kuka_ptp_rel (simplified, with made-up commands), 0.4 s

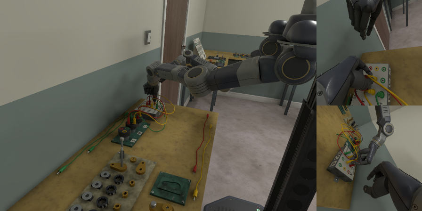R joints 27 45 -6 61 65 -84 -104, 643 -257 959, 57 19 -80, 13 94 32, 8, tips 15 30 124, 15 63 125, 6 44 74, -10 40 66, -21 39 59. L joints -13 71 -61 24 79 -52 -28, 634 -132 884, -9 -6 -99, -57 82 0, 0, tips 15 -38 124, 17 -56 125, 7 -45 64, -10 -42 57, -22 -41 52. Torso joints 601. Base. Camera 268 914 1333, 28 -87 -40, -94 -33 6

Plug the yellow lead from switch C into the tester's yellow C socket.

R: PTP_REL {A1 0.01, A2 -0.06, A3 0.00, A4 0.07, A5 0.00, A6 -0.01, A7 -0.01}
R: GRIP(8.9)
L: PTP_REL {A1 0.34, A2 -0.62, A3 0.03, A4 0.39, A5 -0.19, A6 0.34, A7 -0.17}
L: GRIP(0.2)
